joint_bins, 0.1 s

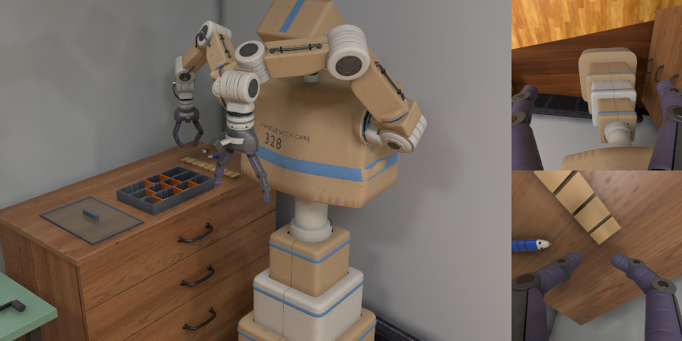R joints 52 137 -121 84 -31 30 90, -168 -687 70, -3 -3 -100, 73 -68 0, 31, tips 0 -24 146, 0 23 147. L joints 142 -5 -125 77 -63 58 -100, 401 81 294, 0 0 -100, 0 -100 0, 126, tips 0 75 146, 0 -74 147. Torso joints 463. Base. Camera 1351 921 856, -71 -59 -38, -64 77 0

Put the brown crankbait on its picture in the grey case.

141 126 115 104 124 142 136 63 128 128 128 128 128 128 128 128 128 128 128 128 128 255 128 128 128 128 128 128 128 128 128 128
